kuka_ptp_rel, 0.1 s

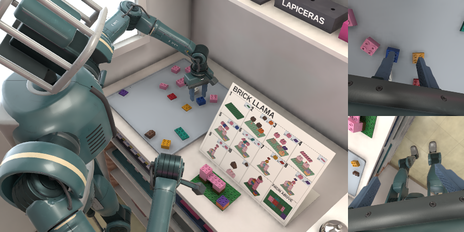R joints 50 38 -59 132 -106 98 -95, 298 -77 215, -7 26 -96, -5 -96 -26, 110. L joints 69 76 -98 86 -93 62 -51, 401 494 79, 0 0 -100, -89 -46 0, 44. Torso joints 491. Base. Camera 347 -661 1120, -3 70 -71, 100 3 -1

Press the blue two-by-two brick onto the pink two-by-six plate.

R: PTP_REL {A1 0.01, A2 0.00, A3 0.00, A4 0.09, A5 -0.01, A6 0.02, A7 0.08}
L: PTP_REL {A1 -0.91, A2 -1.13, A3 0.08, A4 -2.89, A5 1.11, A6 -0.81, A7 -2.01}
